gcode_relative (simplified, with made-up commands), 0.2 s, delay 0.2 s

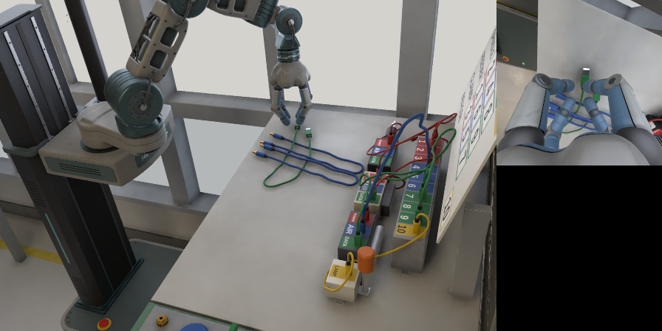R 512 228 903, 7 -20 -98, 89 -44 15, 29, tips 0 -24 156, 22 0 155, 0 24 157, -24 0 157. Base. Camera 938 -900 1634, -37 72 -59, 92 38 -12

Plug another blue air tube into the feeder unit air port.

G91 G1 X-3.5 Y-14.1 Z7.9 A1.2 B-0.4 C7.8 S27.3
M100 (thumb) 0.0 -17.2 8.7
M100 (index) 25.6 0.0 14.8
M100 (middle) 0.0 27.0 16.1
M100 (ring) -26.5 0.0 15.9
